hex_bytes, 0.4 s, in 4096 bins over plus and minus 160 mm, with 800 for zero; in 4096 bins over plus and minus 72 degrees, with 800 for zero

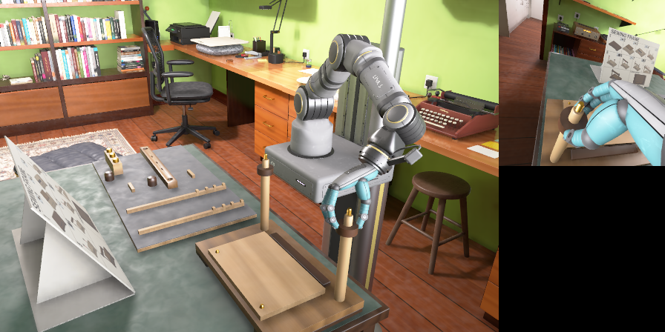R 181 414 647, -3 90 -43, -100 -1 3, 31, tips 12 17 104, 20 61 105, 5 60 105. Base. Camera 620, 0 42 91, 100 0 0

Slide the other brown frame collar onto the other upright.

8048017F2800800800A197E871C83380D88281A80186681A800800800
